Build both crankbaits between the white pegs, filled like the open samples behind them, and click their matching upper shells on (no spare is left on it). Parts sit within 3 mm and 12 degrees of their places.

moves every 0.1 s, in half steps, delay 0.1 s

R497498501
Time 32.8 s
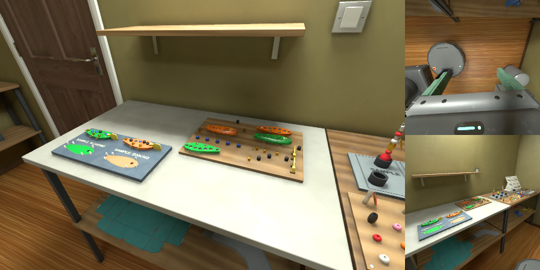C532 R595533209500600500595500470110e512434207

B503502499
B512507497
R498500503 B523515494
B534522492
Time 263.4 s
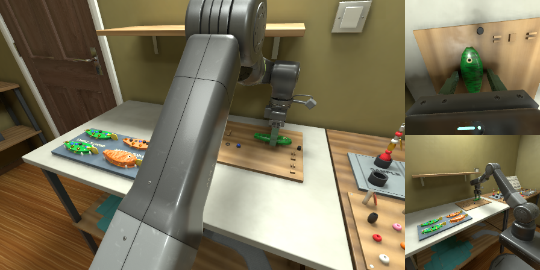C532 R563602397499600500460499408049e510507330

hold
hold
hold
R498488499501500498493
R494474499501500498504
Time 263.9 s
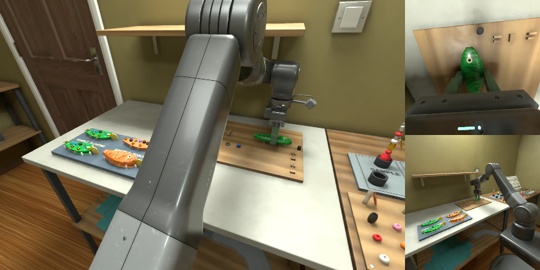C532 R563602397500600500460500408046e510507330

R473466498500500500500
R446468497
R409474498
R382482497
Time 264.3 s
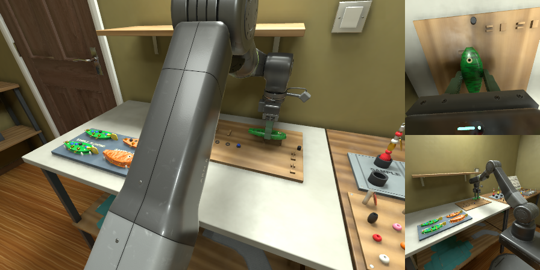C532 R551595397500600500460500408046e502500327

R368490496
R364494496
R363494497
R363494497
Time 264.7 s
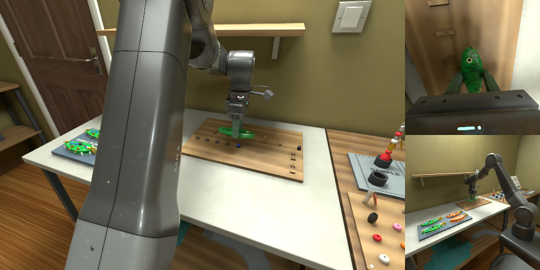C532 R522594396500600500460500408046e487492322

R364496496
R364496496
R364494496
R366494497
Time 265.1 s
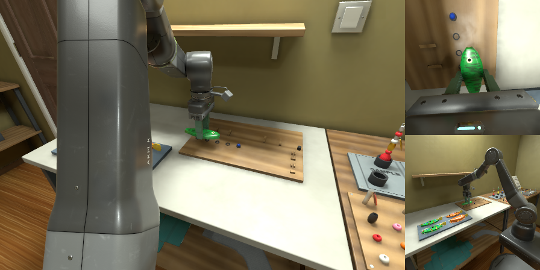C532 R491593396500600500460500408046e473488318

R366496497
R366494497
R364494496
R364494496
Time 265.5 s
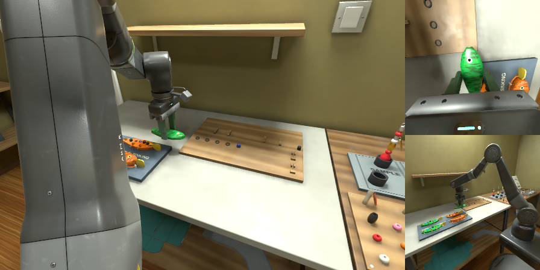C532 R461592395500600500460500408046e460487315

R366496497
R366494497
R365494494
R365494494
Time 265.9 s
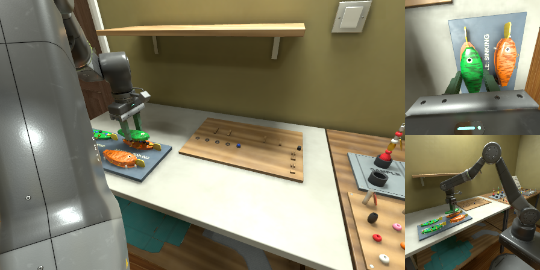C532 R431592395500600500460500408046e447489315

R366496497
R367496498
R373498497
R383504496
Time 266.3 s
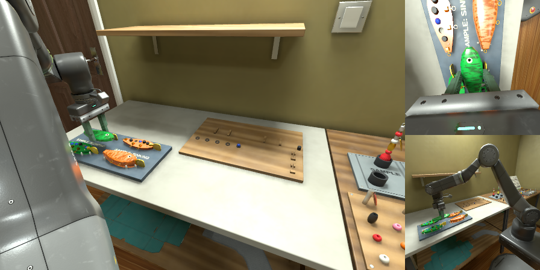C532 R402591394500600500460500408046e434495316

R411510496
R441516496
R472514497
R491508499
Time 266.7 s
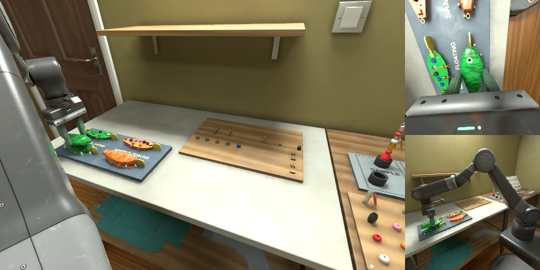C532 R387594394500600500460500408046e426500317

R500502500
hold
hold
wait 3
R505498496
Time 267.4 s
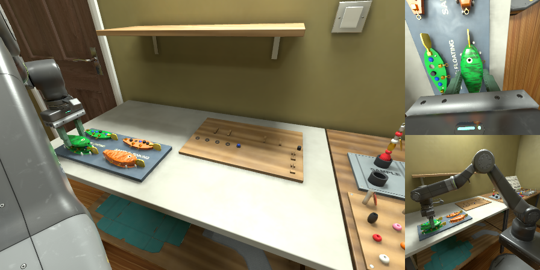C532 R387595394500600500460500408046e426500318

hold
hold
hold
R500502500502500504500
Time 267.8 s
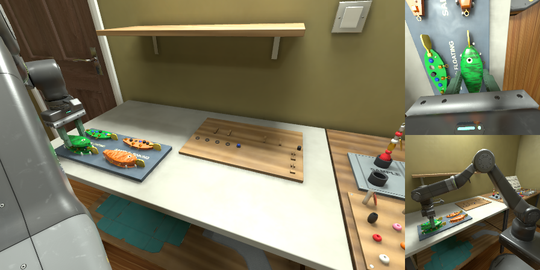C532 R387595394500600500460500408046e426500317

R500506500503500507500
R503506499501500506500
R503506499501500503500
R501506498
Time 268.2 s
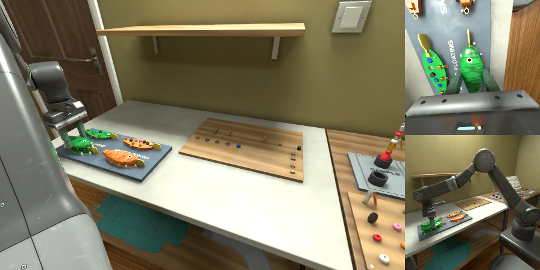C532 R387597394496600501460499408046e427500317

R499504497
R502502497
R504502498
hold
